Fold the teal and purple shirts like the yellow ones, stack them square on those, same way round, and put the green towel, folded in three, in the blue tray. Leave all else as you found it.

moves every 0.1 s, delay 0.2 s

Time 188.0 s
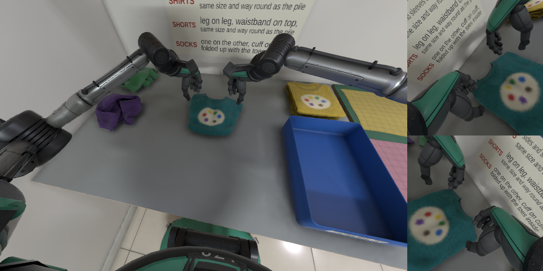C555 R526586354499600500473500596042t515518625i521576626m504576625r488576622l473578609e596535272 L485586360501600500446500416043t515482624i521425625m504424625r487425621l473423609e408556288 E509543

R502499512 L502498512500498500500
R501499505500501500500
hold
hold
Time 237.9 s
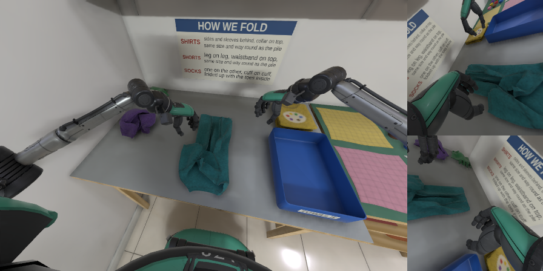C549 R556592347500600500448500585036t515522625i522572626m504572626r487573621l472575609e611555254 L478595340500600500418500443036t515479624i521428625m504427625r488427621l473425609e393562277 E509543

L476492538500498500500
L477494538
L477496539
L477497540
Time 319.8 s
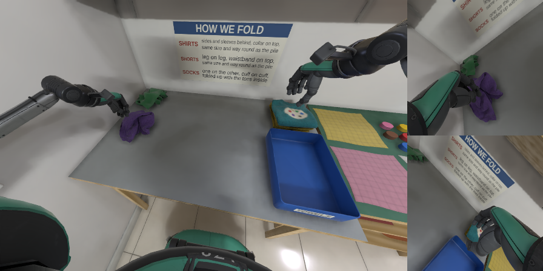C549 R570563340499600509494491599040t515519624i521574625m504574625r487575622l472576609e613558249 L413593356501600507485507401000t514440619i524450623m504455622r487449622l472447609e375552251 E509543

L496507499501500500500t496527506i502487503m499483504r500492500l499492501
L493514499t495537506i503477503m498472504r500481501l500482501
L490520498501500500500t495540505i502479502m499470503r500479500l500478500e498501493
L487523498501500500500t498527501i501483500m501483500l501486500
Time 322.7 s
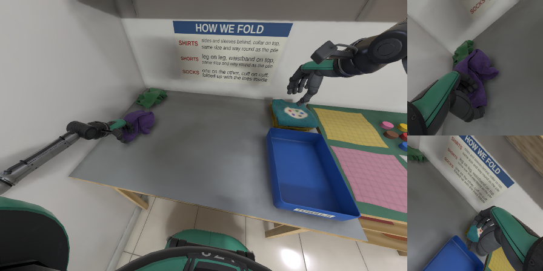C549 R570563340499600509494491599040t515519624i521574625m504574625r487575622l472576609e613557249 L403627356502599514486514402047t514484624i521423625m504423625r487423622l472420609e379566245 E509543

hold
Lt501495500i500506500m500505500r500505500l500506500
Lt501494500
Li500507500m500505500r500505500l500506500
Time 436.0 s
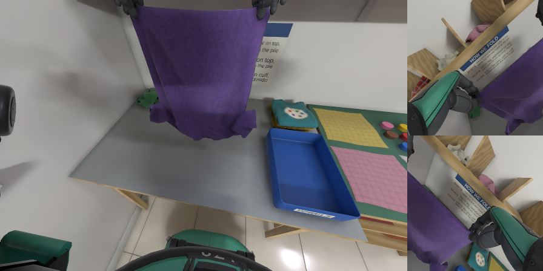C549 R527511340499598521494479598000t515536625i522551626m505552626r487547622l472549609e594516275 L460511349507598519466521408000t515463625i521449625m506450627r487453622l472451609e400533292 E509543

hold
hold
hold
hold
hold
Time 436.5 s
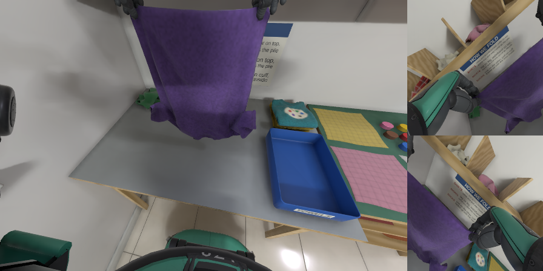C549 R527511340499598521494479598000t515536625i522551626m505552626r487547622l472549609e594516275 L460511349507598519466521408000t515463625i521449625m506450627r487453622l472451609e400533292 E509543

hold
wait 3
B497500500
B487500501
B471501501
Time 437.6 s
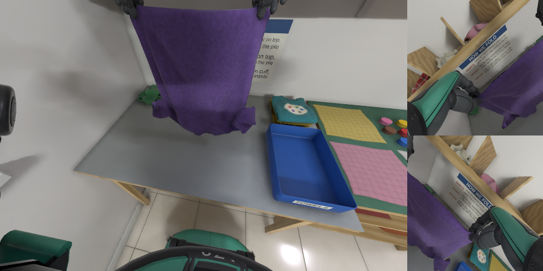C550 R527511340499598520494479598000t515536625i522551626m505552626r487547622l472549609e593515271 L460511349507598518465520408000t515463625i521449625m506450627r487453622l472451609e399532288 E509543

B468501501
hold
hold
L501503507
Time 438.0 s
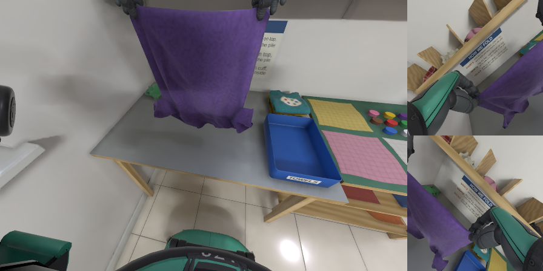C549 R527510340499598522494478597000t515536625i522551626m505552626r487547622l472549609e594516277 L460510349507598520466522409000t515463625i521449625m506450627r487453622l472451609e400533294 E509543

hold
hold
hold
hold
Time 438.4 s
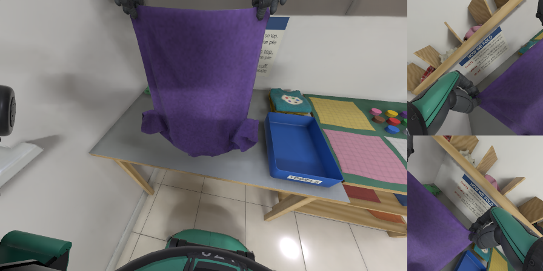C549 R527511340499598521494479598000t515536625i522551626m505552626r487547622l472549609e593516274 L460511349507598519465521408000t515463625i521449625m506450627r487453622l472451609e400533291 E509543

hold
hold
hold
hold
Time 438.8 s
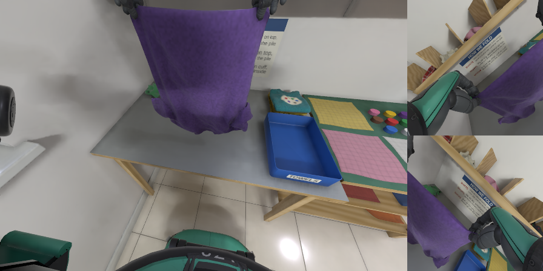C549 R527511340499598521494479598000t515536625i522551626m505552626r487547622l472549609e594516275 L460511349507598520465521409000t515463625i521449625m506450627r487453622l472451609e400533292 E509543

hold
hold
hold
hold
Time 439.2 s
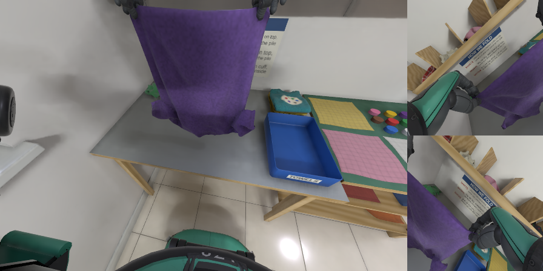C549 R527511340499598521494479598000t515536625i522551626m505552626r487547622l472549609e594516275 L460511349507598520465521409000t515463625i521449625m506450627r487453622l472451609e400533292 E509543

hold
hold
hold
hold
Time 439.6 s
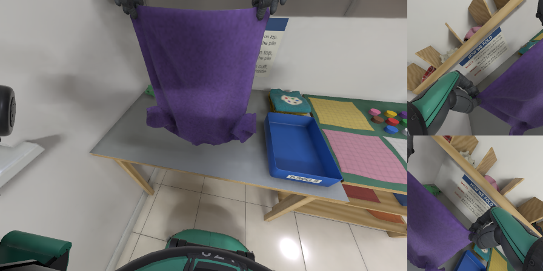C549 R527511340499598521494479598000t515536625i522551626m505552626r487547622l472549609e594516275 L460511349507598520465521409000t515463625i521449625m506450627r487453622l472451609e400533292 E509543

hold
hold
hold
hold
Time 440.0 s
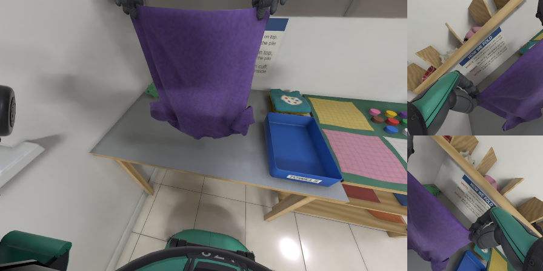C549 R527511340499598521494479598000t515536625i522551626m505552626r487547622l472549609e594516275 L460511349507598520465521409000t515463625i521449625m506450627r487453622l472451609e400533292 E509543

hold
hold
hold
hold
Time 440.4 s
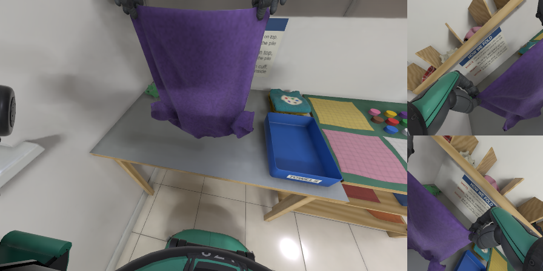C549 R527511340499598521494479598000t515536625i522551626m505552626r487547622l472549609e594516275 L460511349507598520465521409000t515463625i521449625m506450627r487453622l472451609e400533292 E509543

hold
hold
hold
hold
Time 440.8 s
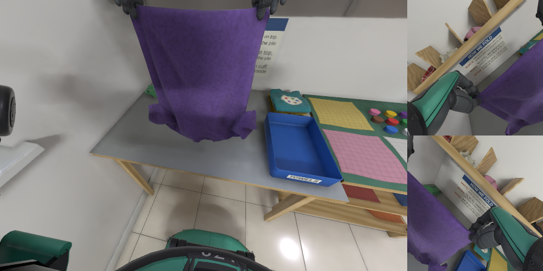C549 R527511340499598521494479598000t515536625i522551626m505552626r487547622l472549609e594516275 L460511349507598520465521409000t515463625i521449625m506450627r487453622l472451609e400533292 E509543

hold
hold
hold
hold
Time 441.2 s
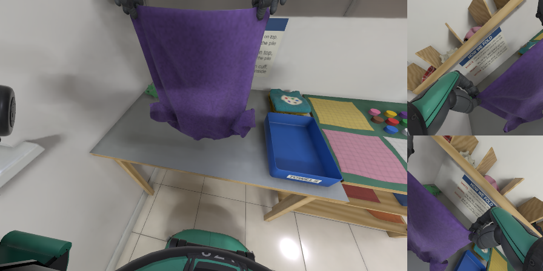C549 R527511340499598521494479598000t515536625i522551626m505552626r487547622l472549609e594516275 L460511349507598520465521409000t515463625i521449625m506450627r487453622l472451609e400533292 E509543

hold
hold
hold
hold
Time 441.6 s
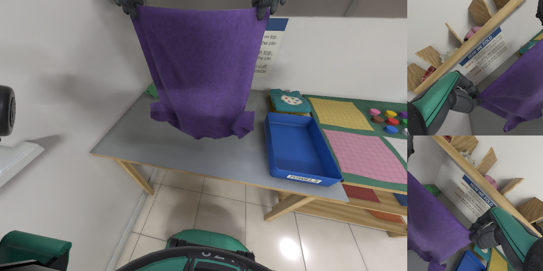C549 R527511340499598521494479598000t515536625i522551626m505552626r487547622l472549609e594516275 L460511349507598520465521409000t515463625i521449625m506450627r487453622l472451609e400533292 E509543

hold
hold
hold
hold
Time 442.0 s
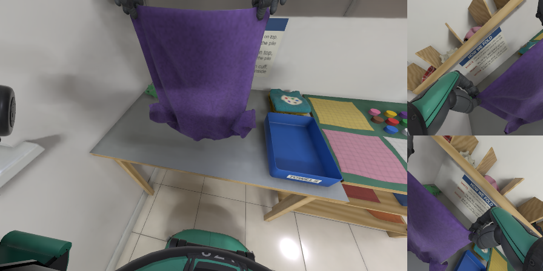C549 R527511340499598521494479598000t515536625i522551626m505552626r487547622l472549609e594516275 L460511349507598520465521409000t515463625i521449625m506450627r487453622l472451609e400533292 E509543

hold
hold
hold
hold
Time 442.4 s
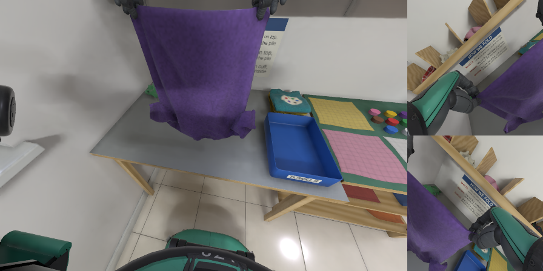C549 R527511340499598521494479598000t515536625i522551626m505552626r487547622l472549609e594516275 L460511349507598520465521409000t515463625i521449625m506450627r487453622l472451609e400533292 E509543

hold
hold
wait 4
R500501491499500500500 L500501491499500501500
R500502480497499500500 L499502480497501501500
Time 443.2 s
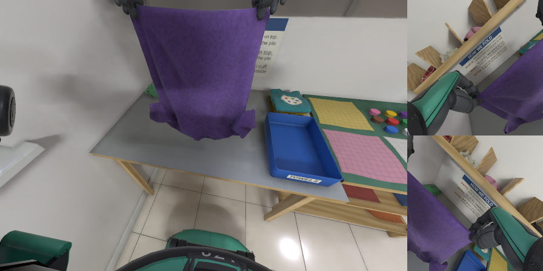C549 R527511340499598521494479598000t515536625i522551626m505552626r487547622l472549609e594516275 L460511349507598520465521409000t515463625i521449625m506450627r487453622l472451609e400533292 E509543

R499504466494499499500 L499503467495502502500e485491488
R499504457493498499500e510493491 L499504458494502503500e478483481
R498505453492498499500e514486485 L498505454493502503500e475482477
R498507453491498499500e514483482 L497507454492502503500e480486479
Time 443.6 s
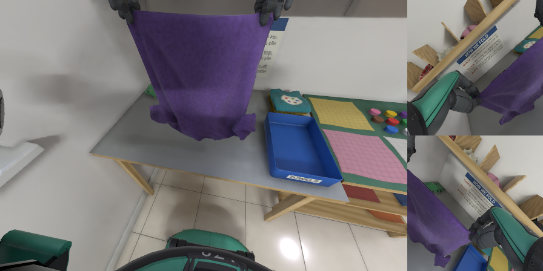C549 R526513328499599515492485599000t515536625i522551626m505551626r487547622l472549609e596515272 L460512338505599514463515408000t515463625i521449625m506450627r487453622l472451609e395530287 E509543

R496513454490498499500e513483482 L496512454491502503500e481488478
R494519455489498499500e511488484 L495518455490502504500e483494477
R494525459489498499500e508497491 L494525458490502504500
R495531465489498499500e506505496 L495531465490502504500
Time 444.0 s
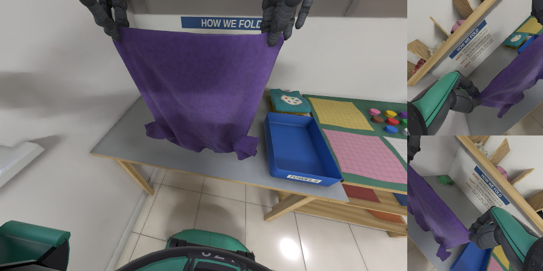C549 R525517309500600503490497599000t515536625i522551626m505551626r487547622l472549609e602509266 L458517319501600503461503408000t515463625i521449625m506450627r487453622l472451609e386525278 E509543

R497536479492498499500 L497536480493502503500
R500540494 L500540494
R501544505 L501544505
R502548509 L502547509
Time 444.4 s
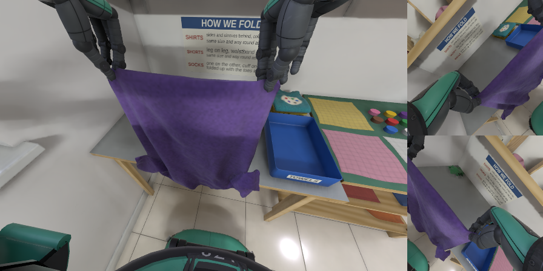C549 R524531299501600493488507599000t516536625i522551626m505551626r487547622l472549609e605513265 L457531309497600494458493409000t515463624i521449625m506450627r487453622l472451609e381528271 E509543

R502548511501500501500 L502548511500500499500
R502546512 L502546512501500499500
R502545514502500500500 L502545515502500499500
R503544517502500500500 L503544517502500499500
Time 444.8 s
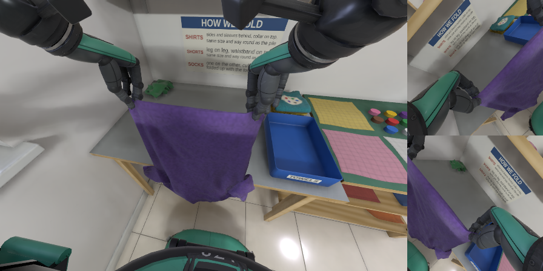C549 R524550303501600494488506599000t516536625i522551626m505551626r487547622l472549609e608523263 L458550313497600493458493409000t515463624i521449625m506450627r487453622l472451609e376532263 E509543

R503544519 L503544520502500499500
R504543520502500500500 L503543521503500499500
R504543521503500500500 L503543521503500499500
R504542522503501501500 L503542521503499499500
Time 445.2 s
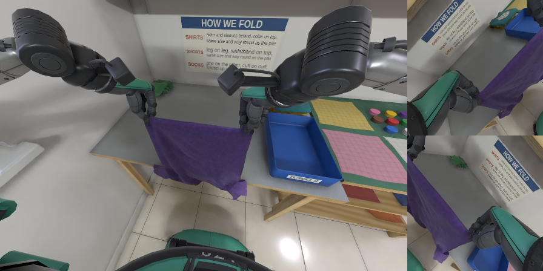C549 R525568310501600495487505599000t516536625i522551626m505551626r487547622l472549609e609532263 L459568321498600496458495409000t515463624i521449625m506450627r487453622l472451609e376535261 E509543

R504541523503502501500 L504542523504498498500
R504541524504502501500 L504542525504498498500
R504540526504502500500 L504540526504498498500
R504538528504502500500e495515503 L504538528504498499500
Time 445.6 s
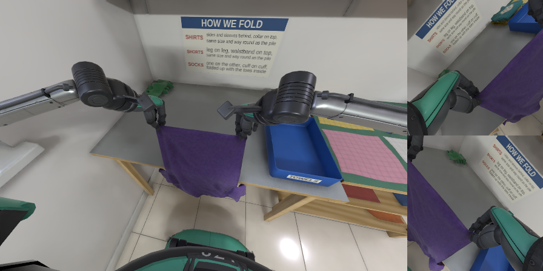C549 R527585320500600499489501599000t515536625i522551626m505551626r487547622l472549609e609541262 L460585330500600500460500409000t515463624i521449625m506450627r487453622l472451609e377541263 E509543

R505535530505502501500e494513503 L505536530505498498500
R505533532506502501500e494513504 L505534532505498498500
R506532535507502501500 L505532535506498498500
R506530538507502500500 L506530538506498498500
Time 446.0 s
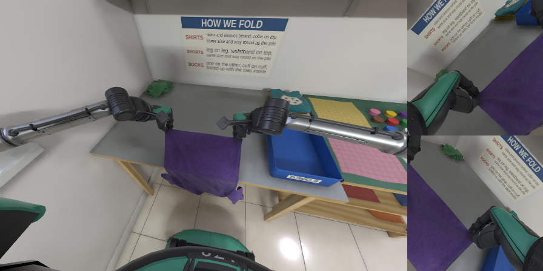C549 R529600331499600505491495600000t515536625i522551626m505551626r487547622l472549609e607547263 L462600341502600505462505408000t515463624i521449625m506450627r487453622l472451609e381549268 E509543

R507525540506502500500 L506526540506497498500
R507522541506502501500 L506522541506498498500
R507518543507501501500e485508510 L506518543507499497500
R507515544507501501500e484506512 L507515545507499497500
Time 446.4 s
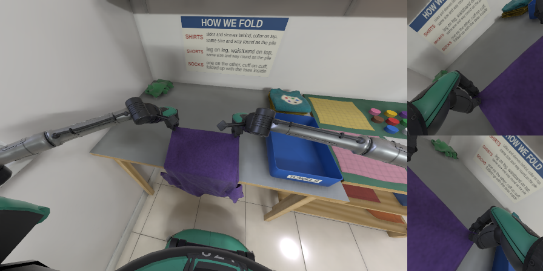C549 R531611346499599512494488599000t515536625i522551626m505551626r487547622l472549609e602552266 L464611356504599511464512407000t515463624i521449625m506450627r487453622l472451609e388557274 E509543

R507511546507500500500 L507513546506499498500
R508511545506500500500 L507512545506499498500e526510520
R507507539506500500500 L506508539505500498500
R505505529505501501500 L504505528504500499500
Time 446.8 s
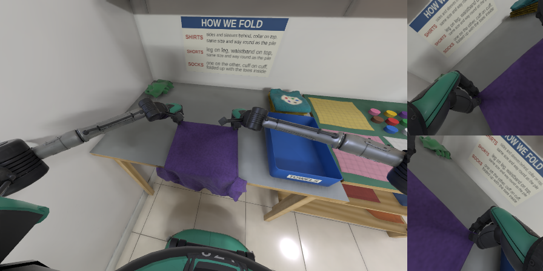C549 R534618364499598520494480598000t515537625i522551626m505552626r487547622l472549609e595555272 L467618374508598519465520408000t515463624i521449625m506450627r487453622l472451609e398562282 E509543

R502502515 L502502515
Ri497480491
hold
hold
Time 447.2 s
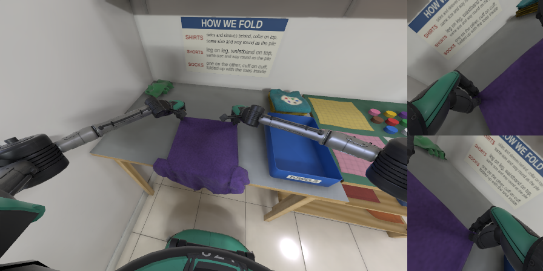C549 R535620372498597524494476597000t515537625i522551626m505552626r487547622l472549609e591557274 L468620382508597522465523409000t515463624i521449625m506450627r487453622l472451609e403564285 E509543

L500500501501500500500
hold
hold
hold
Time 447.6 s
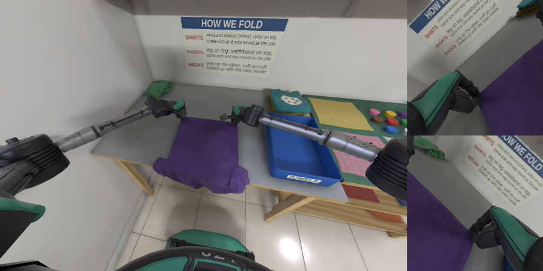C549 R535620372498597524495476597000t515537625i521551626m505551626r487547622l472549609e591557274 L468620382508597523465524409000t515463624i521449625m506450627r487453622l472451609e403564285 E509543

hold
hold
R500500501
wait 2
B503500500
B509500500
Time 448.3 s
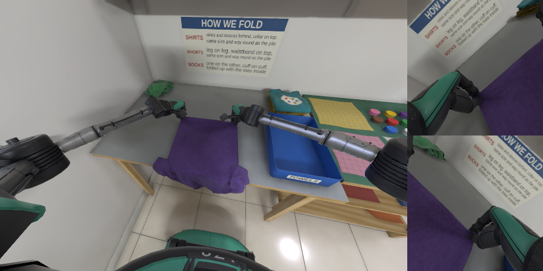C549 R535620372498597524495476597000t515537625i521551626m505551626r487547622l472549609e591557274 L468620382508597523465524409000t515463624i521449625m506450627r487453622l472451609e403564285 E509543

B516500500
B522500500
B527500500
B532500500
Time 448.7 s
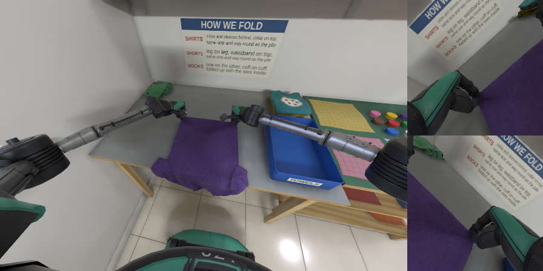C549 R535619372498597525495475597000t515537625i521551626m505551626r487547622l472549609e591557274 L468619383508597523465525409000t515463624i521449625m506450627r487453622l472451609e403564285 E509543

L500499500 B536500500
B538500500
B539500500
B540500500
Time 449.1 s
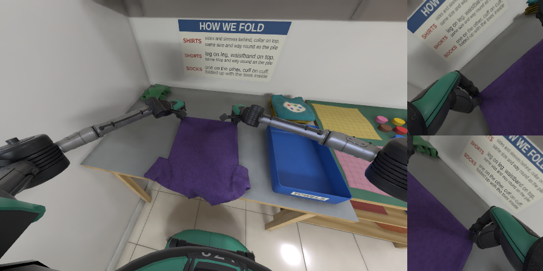C549 R535620372498597524495475597000t515537625i521551626m505551626r487547622l472549609e591557274 L468619382508597523465524409000t515463624i521449625m506450627r487453622l472451609e403564285 E509543

R500499499 B539500500
B536500500
B532500499
B528500499
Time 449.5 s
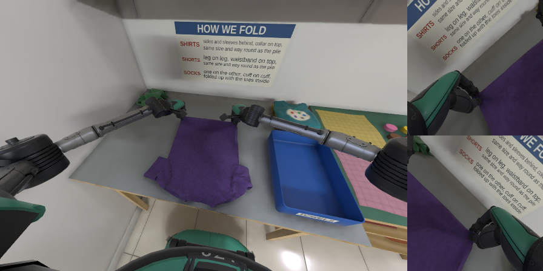C549 R535620372498597524495476597000t515537625i521551626m505551626r487547622l472549609e591557273 L468620382508597523465524409000t515463624i521449625m506450627r487453622l472451609e403564284 E509543

B522500500
B516500501
B509500500
hold
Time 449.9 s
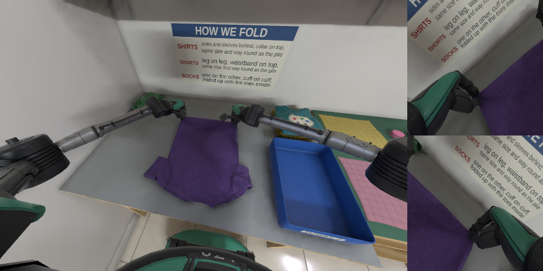C549 R535620372498597524495476597000t515537625i521551626m505551626r487547622l472549609e591557273 L468620382508597523465524409000t515463624i521449625m506450627r487453622l472451609e403564284 E509543

hold
hold
hold
hold
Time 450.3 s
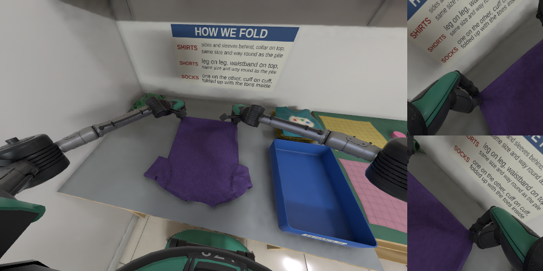C549 R535619372498597524495475597000t515537625i521551626m505551626r487547622l472549609e591557274 L468619383508597523465524409000t515463624i521449625m506450627r487453622l472451609e403564285 E509543

hold
hold
hold
R500506500 L500506500
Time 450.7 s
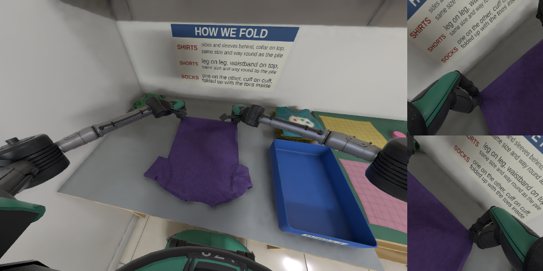C549 R535620372498597524495476597000t515537625i521551626m505551626r487547622l472549609e591557274 L468619382508597523465524409000t515463624i521449625m506450627r487453622l472451609e403564285 E509543

R500512502 L500512501
R500516502 L501517501
R500514502500499500500 L500515502500499500500
R500510501 L500509501
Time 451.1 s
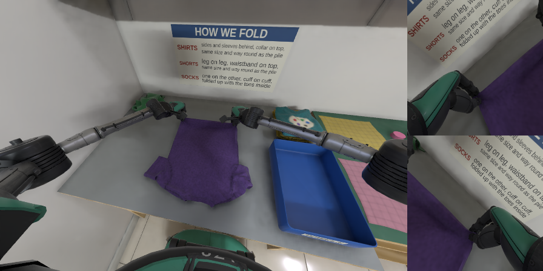C549 R535623373498597524495476597000t515537625i521551626m505551626r487547622l472549609e590559274 L468623383508597523465524409000t515463624i521449625m506450627r487453622l472451609e404565285 E509543

L500502500
hold
hold
hold
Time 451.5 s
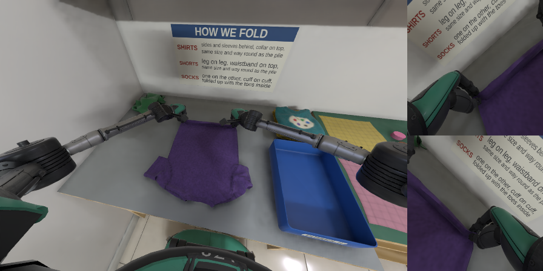C549 R535626373498597524494476597000t515537625i521551626m505551626r487547622l472549609e589560274 L468626383508597523466524409000t515463624i521449625m506450627r487453622l472451609e405567285 E509543

L500500500
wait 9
Rt503530487i498484493m500492496r500503500l500502500 Lt504471487i499514494m499510494r500498500l500498500
Rt501512495i500501499m499504498r500511501l498510501 Lt502489495i500500498m498497498r500493500l498490501
Rt500490500i499514501m499513500r499521501l499521501 Lt500509499i500484500m498480500r498475502l499479501
Rt499482501i500521500m500517500r500521500l500519500 Lt500517500i500482500m498482499r500475500l500481500
Rt500479501i499520499m500515500r501514499l501514499 Lt500522501i500482499m499486498l501487499
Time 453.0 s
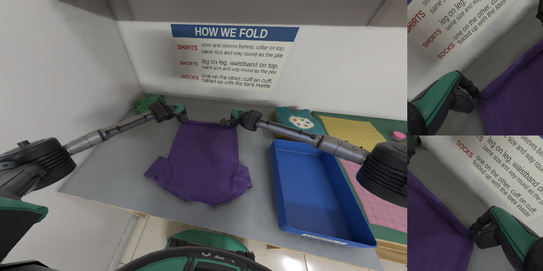C549 R535626373498597524494476597001t515538624i522553626m504554625r487553622l471555610e589560274 L468626383508597523466524409000t515461624i521446625m506447626r487449622l471445610e405567285 E509543

Rt500488500i500512499m500511500r501509499l501508499 Lt500513501i500489500m499491499l501492499
Rt500497499i499504499l501506500 Lt500504500i500495500l501494500
Lm500497500l501496500
Rt500501500 Lt500499500i500501500
